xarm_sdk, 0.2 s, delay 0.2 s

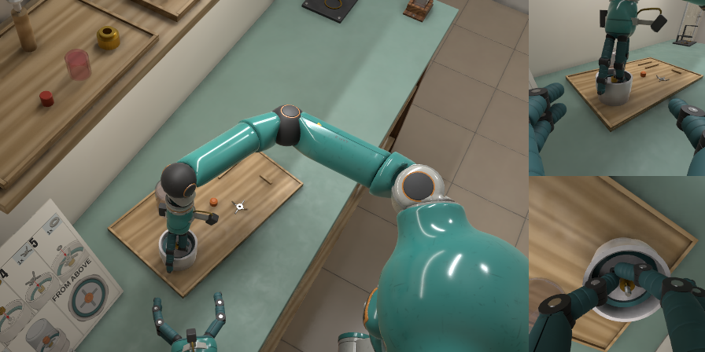R 588 -180 68, -1 3 -100, 7 100 3, 29, tips 0 -6 143, 12 6 145, -12 74 147. L 548 -8 116, 25 -96 -17, -97 -25 1, 108, tips 0 63 145, 12 -62 147, -12 -62 147. Base. Camera 460 494 1321, -3 -57 -82, -99 -7 9
right.set_servo_cartesian([588.0, -180.4, 68.1, 178.2, -0.4, 176.1])
right.set_gripper_position(196)
right.move_thumb(0.0, -6.3, 143.5)
right.move_index(11.5, 5.9, 145.0)
right.move_middle(-11.5, 74.0, 146.9)
left.set_servo_cartesian([548.5, -7.7, 116.1, 178.1, -80.5, -73.7])
left.set_gripper_position(728)
left.move_thumb(0.0, 63.4, 145.3)
left.move_index(11.5, -61.7, 146.6)
left.move_middle(-11.5, -61.7, 146.6)
base.move(0.0, 0.0, 0.0)

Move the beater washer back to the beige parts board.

right.set_servo_cartesian([587.9, -180.5, 78.0, 178.2, -0.4, 176.1])
right.set_gripper_position(93)
right.move_thumb(0.0, -1.5, 142.6)
right.move_index(11.5, 1.3, 143.1)
right.move_middle(-11.5, 74.2, 147.3)
left.set_servo_cartesian([548.5, -7.7, 116.2, 178.1, -80.5, -73.7])
left.move_thumb(0.0, 62.7, 145.0)
left.move_index(11.5, -62.4, 146.2)
left.move_middle(-11.5, -62.4, 146.2)
base.move(0.0, 0.1, 0.0)
